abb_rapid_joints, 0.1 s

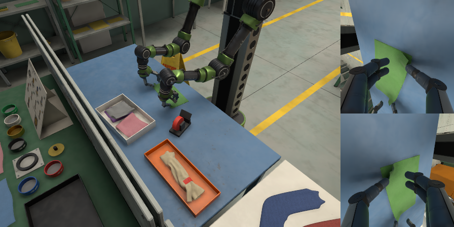R joints -7 22 89 4 -99 -160, 544 -121 44, -47 22 -85, -86 11 50, 34, tips 0 -26 146, 12 24 147, -12 25 147. L joints -9 27 81 5 -96 -164, 569 99 44, -49 -17 -85, 87 1 -50, 34, tips 0 26 145, 12 -25 147, -12 -25 147. Torso joints 578. Base. Camera 1140 888 944, -40 -57 -72, -80 60 -3
T_ROB_R: MoveAbsJ [-6.6,22.1,88.6,4.5,-98.9,-159.9], vmax, fine, tool0;
T_ROB_R: g_MoveTo 33.6;
T_ROB_R: Set_thumb [0.0,-26.2,145.9];
T_ROB_R: Set_index [11.5,24.4,146.8];
T_ROB_R: Set_middle [-11.5,24.6,146.7];
T_ROB_L: MoveAbsJ [-9.0,27.0,80.8,5.5,-96.1,-164.0], vmax, fine, tool0;
T_ROB_L: g_MoveTo 34.1;
T_ROB_L: Set_thumb [0.0,26.4,145.3];
T_ROB_L: Set_index [11.5,-24.9,146.6];
T_ROB_L: Set_middle [-11.5,-24.7,146.6];
Set_torso [577.9];
Set_base [0.0,0.0,0.0];

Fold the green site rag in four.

T_ROB_R: MoveAbsJ [-6.2,24.9,86.7,4.6,-99.8,-160.2], vmax, fine, tool0;
T_ROB_R: g_MoveTo 35.7;
T_ROB_R: Set_thumb [0.0,-27.2,145.8];
T_ROB_R: Set_index [11.5,25.7,146.8];
T_ROB_R: Set_middle [-11.5,25.8,146.6];
T_ROB_L: MoveAbsJ [-9.0,29.9,78.5,5.4,-96.6,-164.0], vmax, fine, tool0;
T_ROB_L: g_MoveTo 36.1;
T_ROB_L: Set_thumb [0.0,27.4,145.3];
T_ROB_L: Set_index [11.5,-26.1,146.6];
T_ROB_L: Set_middle [-11.5,-25.8,146.5];
